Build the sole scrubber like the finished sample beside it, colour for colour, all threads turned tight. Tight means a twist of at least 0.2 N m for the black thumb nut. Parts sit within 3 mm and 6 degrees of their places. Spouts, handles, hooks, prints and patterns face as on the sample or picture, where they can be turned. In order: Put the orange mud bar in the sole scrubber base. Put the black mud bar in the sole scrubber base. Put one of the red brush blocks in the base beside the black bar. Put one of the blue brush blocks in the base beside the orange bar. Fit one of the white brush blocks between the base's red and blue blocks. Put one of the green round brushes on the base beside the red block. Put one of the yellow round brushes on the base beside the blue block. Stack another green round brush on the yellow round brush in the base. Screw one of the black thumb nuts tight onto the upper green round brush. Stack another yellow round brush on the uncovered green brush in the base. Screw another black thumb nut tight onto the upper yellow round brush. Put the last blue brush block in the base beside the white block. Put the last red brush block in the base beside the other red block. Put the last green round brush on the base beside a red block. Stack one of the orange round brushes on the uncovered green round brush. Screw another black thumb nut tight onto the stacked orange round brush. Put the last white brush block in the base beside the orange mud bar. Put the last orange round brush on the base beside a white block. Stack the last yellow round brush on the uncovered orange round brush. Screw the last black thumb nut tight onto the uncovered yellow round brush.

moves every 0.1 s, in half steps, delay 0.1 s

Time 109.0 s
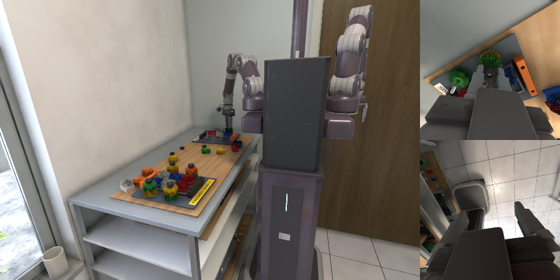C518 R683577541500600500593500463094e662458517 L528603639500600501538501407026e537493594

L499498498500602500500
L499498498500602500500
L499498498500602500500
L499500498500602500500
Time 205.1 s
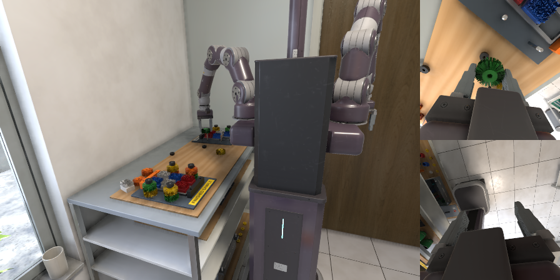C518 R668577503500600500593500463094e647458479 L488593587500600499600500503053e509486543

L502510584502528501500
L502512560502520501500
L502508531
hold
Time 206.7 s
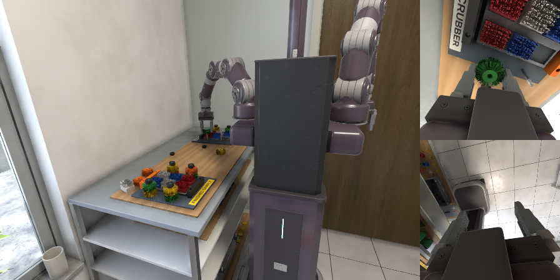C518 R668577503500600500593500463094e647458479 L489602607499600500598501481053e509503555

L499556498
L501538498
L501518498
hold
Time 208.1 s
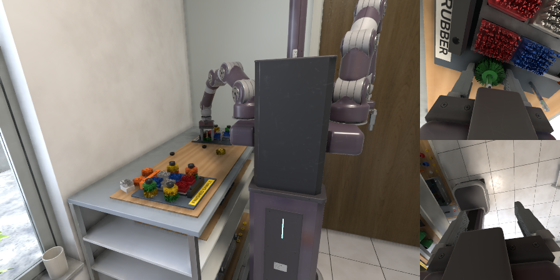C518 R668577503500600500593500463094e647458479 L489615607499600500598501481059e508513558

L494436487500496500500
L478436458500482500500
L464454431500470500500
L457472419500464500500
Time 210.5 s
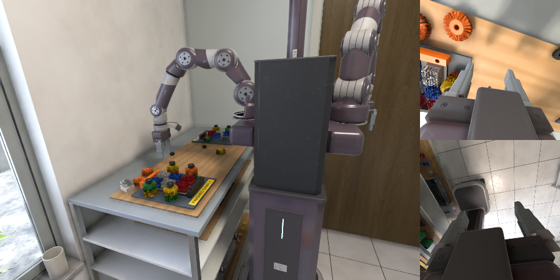C518 R668577503500600500593500463094e647458479 L434601510500600501523499597063e476489502

L452500416498462501500
L454500417498462501500
L454502417498464501500
L454506417498464501500
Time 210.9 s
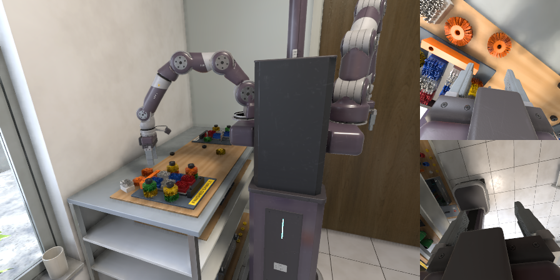C518 R668577502500600500593500463094e647458479 L423602492501600500495500600063e471493491

L455512421499464502500
L464520435499470502500
L475526455499480502500
L490518478500490500500
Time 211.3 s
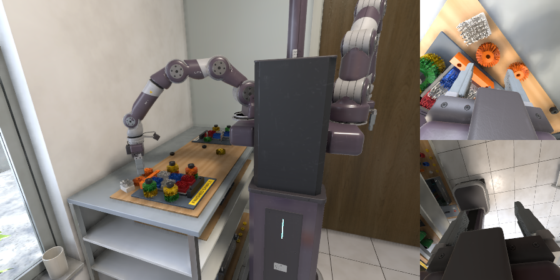C518 R668577502500600500593500463094e647458479 L415605476501600500471500596063e466501482

L498504494
L502498499499500502500
hold
hold
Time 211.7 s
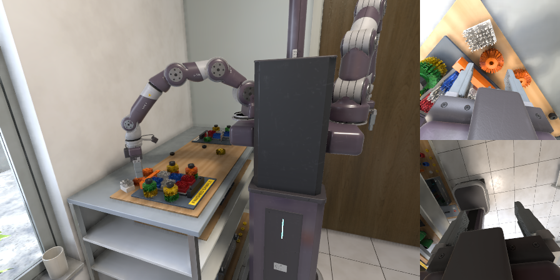C518 R668577502500600500593500463094e647458479 L414607474500600500469500595063e465504480

L501498502
hold
L498502501
L491512498
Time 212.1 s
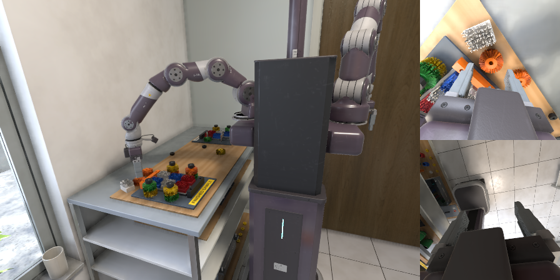C518 R668577502500600500593500463094e647458480 L413607475500600500469500595063e465504480

L489528499
L494546500
L500546500
L502526499
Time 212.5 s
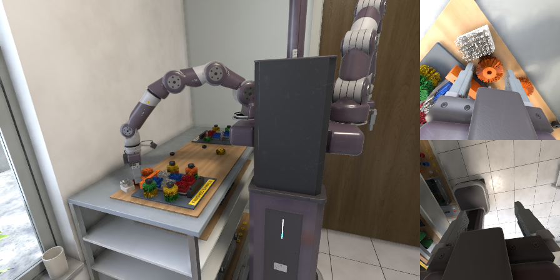C518 R668577502500600500593500463094e647458479 L411615474500600500469500595063e463511480

L502508499
L502500499
hold
hold
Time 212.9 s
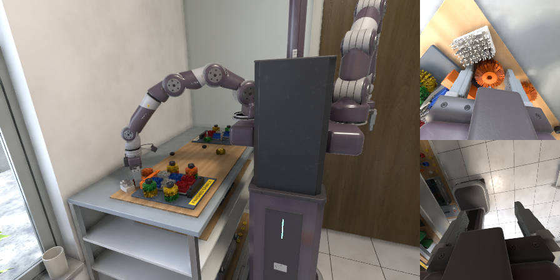C518 R668577502500600500593500463094e647458479 L411617474500600500469500595063e463514480

L502498501500500500495
hold
L502496499500500500495
L502496499
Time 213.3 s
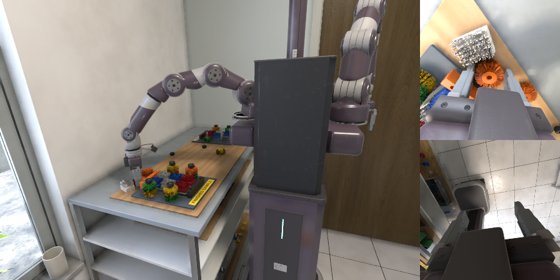C518 R667577502500600500593500463094e647458480 L411618474500600500469500595053e463514480

L502498499500500500495
hold
L502498501500500500495
L502498501500500500504
hold
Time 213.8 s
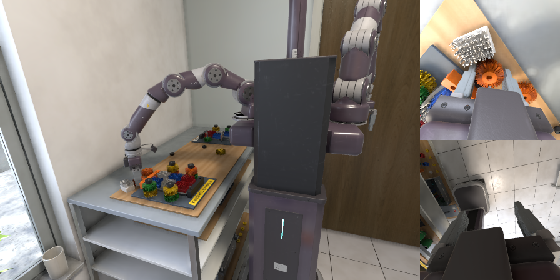C518 R668577502500600500593500463094e647458480 L411618474500600500469500595053e463514480

hold
hold
hold
L504496501
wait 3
L503466503
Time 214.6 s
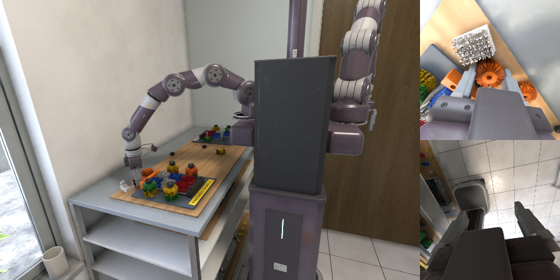C518 R668577502500600500593500463094e647458480 L412617474500600500469500595052e463514480

L506432507
L516414520500498500500
L526412541500496500500
L538428562499494498500
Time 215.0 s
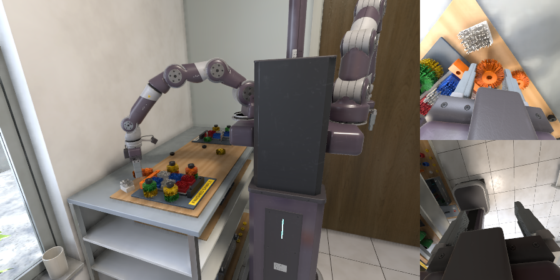C518 R667577502501600500593500463094e647458480 L413606477499600500468500595052e466503482

L546448578501494498500
L553468587501494498500
L554482591501494498500
L557492592502492499500
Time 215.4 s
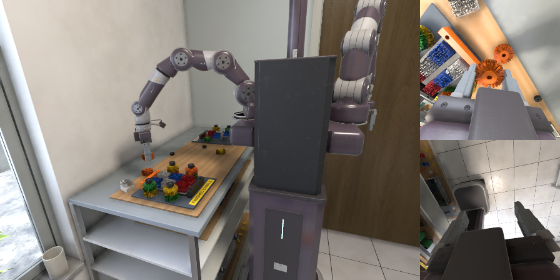C518 R668577502501600500593500463094e647458479 L422594493500600500464500593052e473489491

L557498592502492499500
Re502500499 L557498592501494498500e531490552
L557498594501494498500
L555498593502492499500
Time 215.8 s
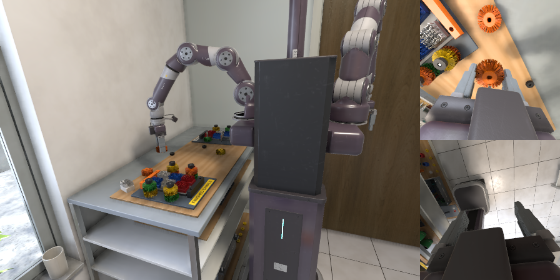C518 R668577502500600500593500463094e647458480 L434593513500600500459500591052e479485502

L555498593502492499500
L555498593502492499500
L557498592502492499500
L557500592502494499500
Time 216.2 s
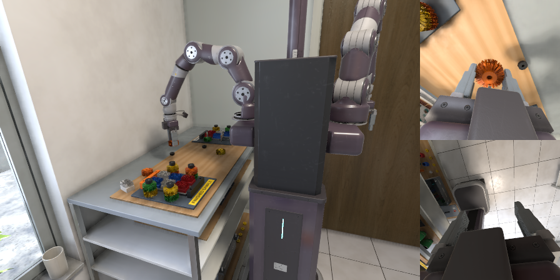C518 R668577503500600500593500463094e647458480 L446593534500600500454500589052e486483514

L555500593502494499500
L555498593502492499500
L555498593502492499500
L555498593501494498500
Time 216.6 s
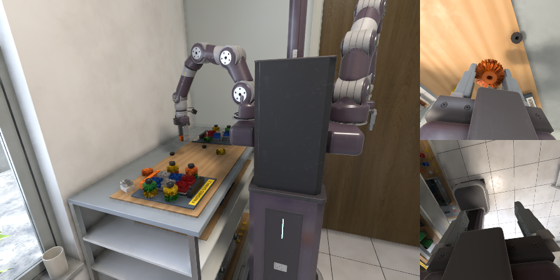C518 R668577503500600500593500463094e647458480 L458593554500600500449500586052e492483525

L555498593501494498500
L556500590502492499500
L554498591502492499500
L555498593502492499500
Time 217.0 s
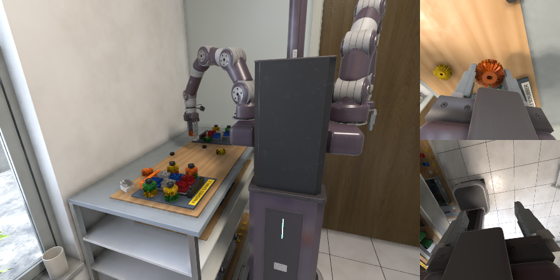C518 R668577503500600500593500463094e647458480 L470593575501600500445501583052e499486536

L555500593502492499500
L555502593502492499500
L554504589502494499500
L545508573502494499500
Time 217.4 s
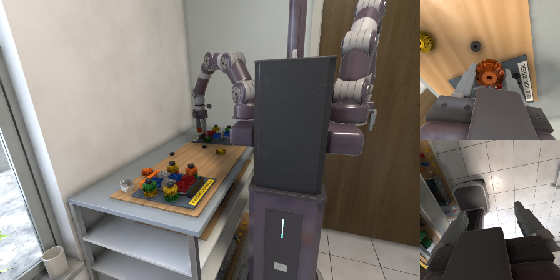C518 R668577503500600500593500463094e647458480 L482594595501600500440501580052e506493548

L531512552
L516506527
L506500507
hold
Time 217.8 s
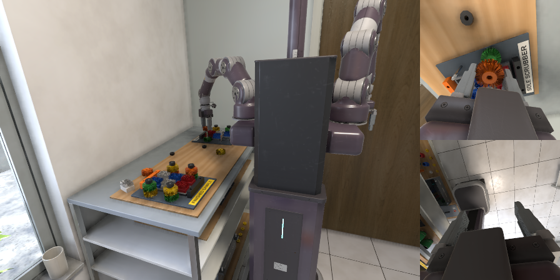C518 R668577503500600500593500463094e647458479 L489596607501600500438501578052e509499554

hold
hold
hold
hold
L499498496
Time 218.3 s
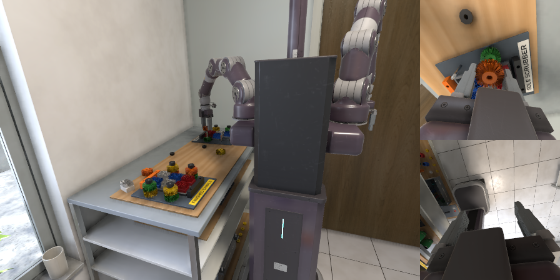C518 R668577503500600500593500463094e647458479 L489596607501600500438501578052e509499554

hold
hold
hold
L499502498
L499506498501500502500
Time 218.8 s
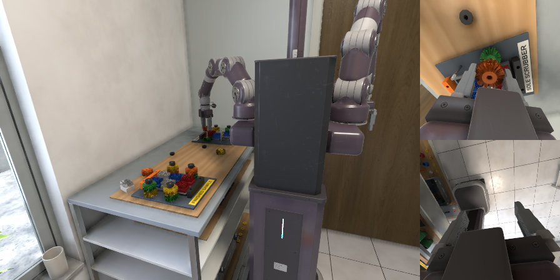C518 R668577503500600500593500463094e647458479 L489596607501600500438501578052e509500554

L499508498
L501508498
L501510498
L501516498
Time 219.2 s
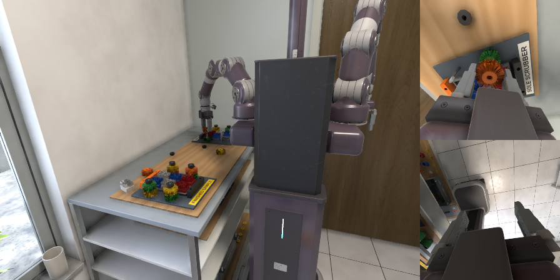C518 R668577503500600500593500463094e647458479 L488598607501600500438500578052e509501555

L499534498
L499550498
L501540498
L501520498
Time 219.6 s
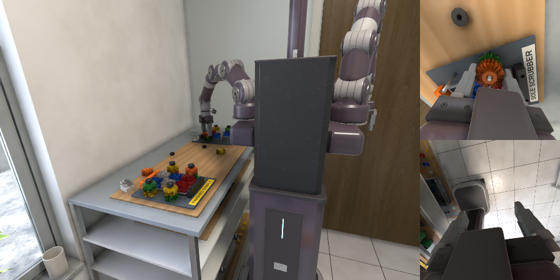C518 R668577503500600500593500463094e647458479 L488607607501600500438501578052e508506556

hold
L501500496
hold
hold
L501500498500500500510
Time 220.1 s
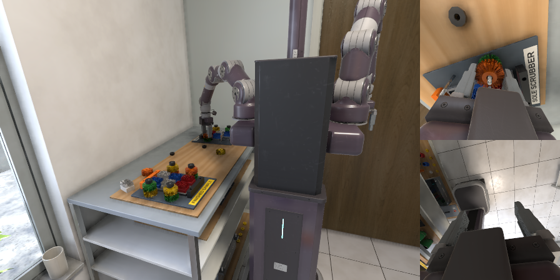C518 R668577503500600500593500463094e647458479 L488608607501600500438500578052e508508557

L501500498500500500507
hold
hold
hold
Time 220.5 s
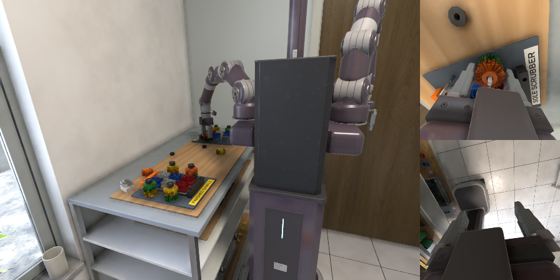C518 R668577503500600500593500463094e647458479 L488609607501600500438500578059e508508557

hold
L499466496
L491438490500498500500
L468440465500488500500
L444456441500480500500
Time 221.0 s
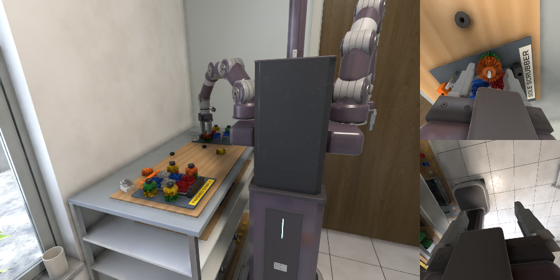C518 R668577503500600500593500463094e647458479 L487601606501600501436500577059e508503555

L430474428500478500500
L425486425498476501483
L424494426498474501500
L425498423498474501500
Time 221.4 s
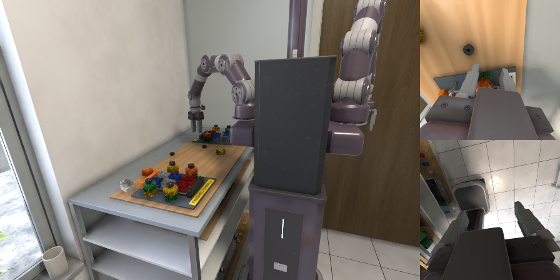C518 R668577503500600500593500463094e647458479 L471596590500600501424500565042e501495546

L425498423498476501500
L425498423501476502500
L425502423501476502500
L425506423498476501500
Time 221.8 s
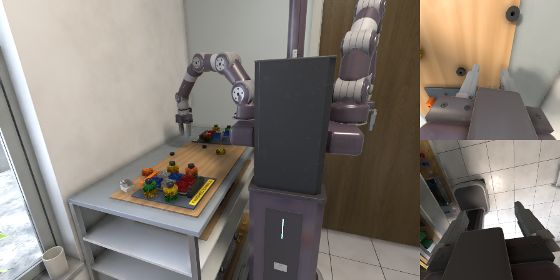C518 R668577503500600500593500463094e647458480 L454596574500600501413500549042e491493537

L428518427498476501500
L434532433499478502500
L452542453499484502500
L476544471499492502500
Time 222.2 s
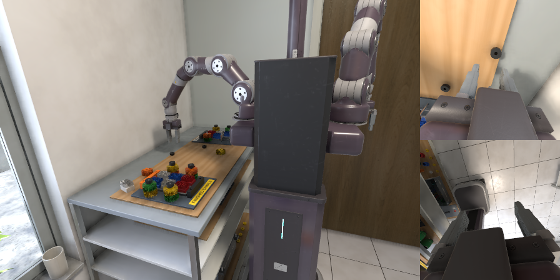C518 R668577503500600500593500463094e647458480 L439602559500600500406500534042e481497529

L490528488501496502500
hold
L501498498
hold
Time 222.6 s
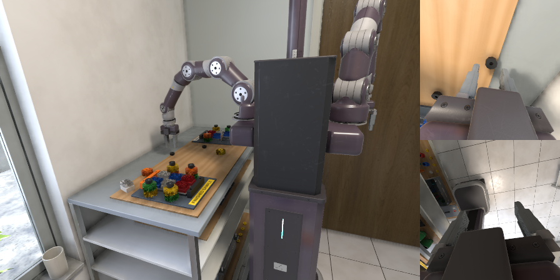C518 R668577503500600500593500463094e647458480 L437607557500600500405500531042e478502528

L499502498
L496518499
L494536500500498500500
L498544499
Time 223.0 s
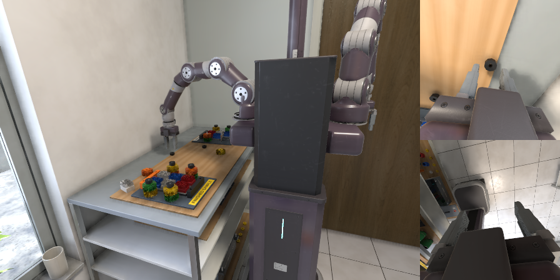C518 R668577503500600500593500463094e647458480 L436610557500600500405500531042e478504528

L502544499
L502528499
L501512498
hold
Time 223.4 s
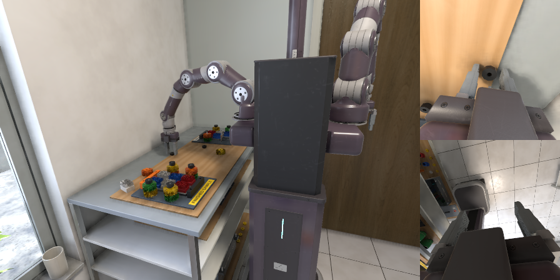C518 R668577503500600500593500463094e647458480 L436618557500600500405500530042e476511529

hold
L500498500500500500460
L502498499500500500460
L502498499500500500472
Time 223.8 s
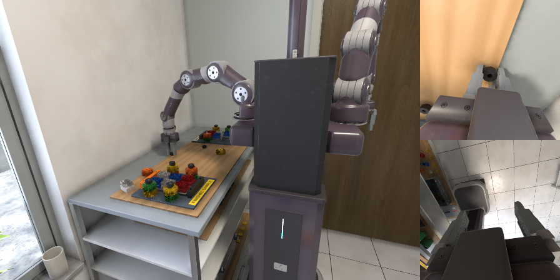C518 R668577503500600500593500463094e647458480 L436618557500600500405500530028e476512530

hold
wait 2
L502466499
L507430504
L521412517500498500500
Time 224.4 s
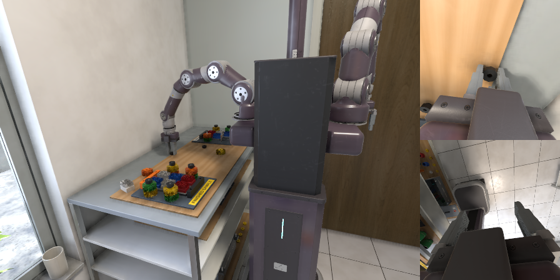C518 R668577503500600500593500463094e647458480 L436616557500600500405500530028e476509529

L538410531500494500500
L554428547499492498500
L567450562499490498500
L576470572499488498500
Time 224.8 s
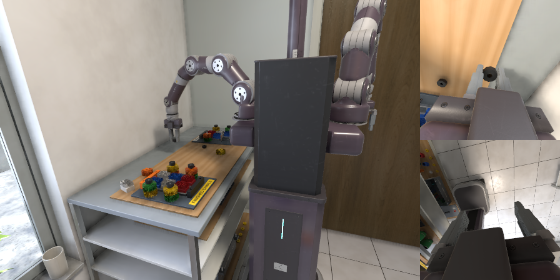C518 R668577502500600500593500463094e647458480 L443598564499600500404499527028e484495531

L579482576500488500500
L581492575500488500500
L583496575502488499500
L583498575502488499500
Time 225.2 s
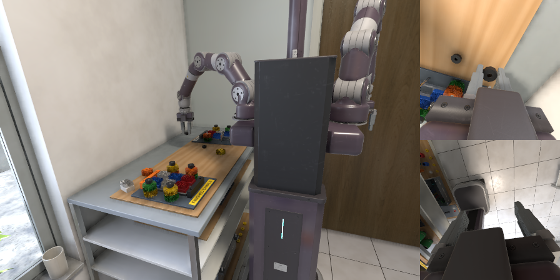C518 R668577503500600500593500463094e647458480 L460594581499600499402499518028e494492540

L580500573501488498500
L580502573501486498500
L578504572502488499500
L564508559502490499500
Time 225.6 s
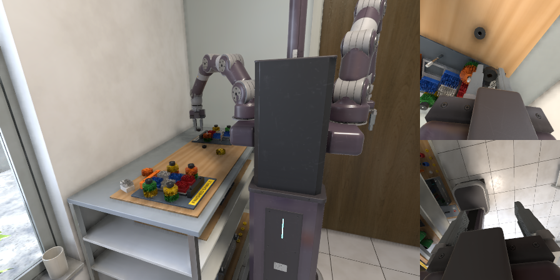C518 R668577503500600500593500463094e647458480 L478594597500600500400500508028e504495549

L547510541502492499500
L524506520
L508500506
hold
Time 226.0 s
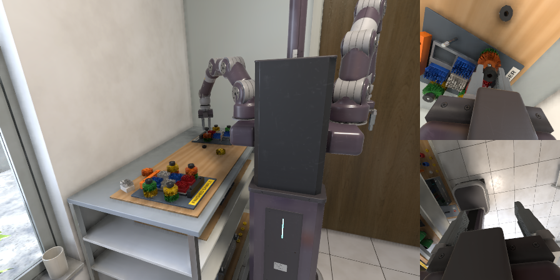C518 R668577503500600500593500463094e647458479 L489597607500600500400500502028e509499554

hold
L501504496
L501508498
L499508498
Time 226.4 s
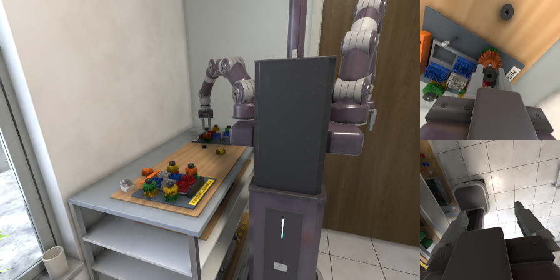C518 R668577503500600500593500463094e647458479 L489597607500600501400500502028e509500554

L499508498
L501508498
L501508498
L501510498
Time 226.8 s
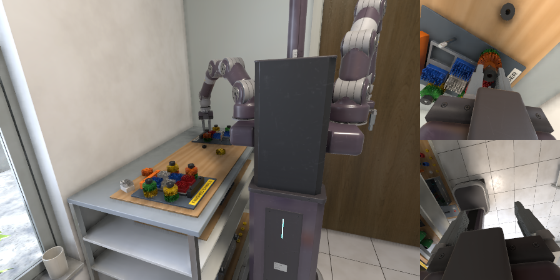C518 R668577503500600500593500463094e647458479 L489599607500600500400500502028e509501555

L501514498
L499508498
hold
hold
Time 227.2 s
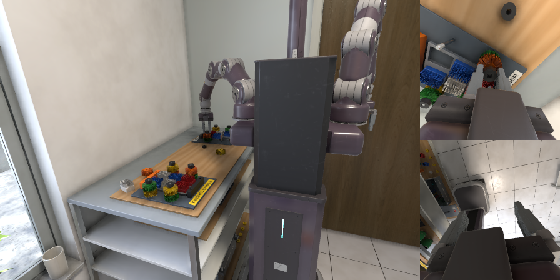C518 R668577503500600500593500463094e647458479 L489602607500600500400500502028e509503556

hold
L499502498500546500500
L499502498500590500500
L499502498500604500500
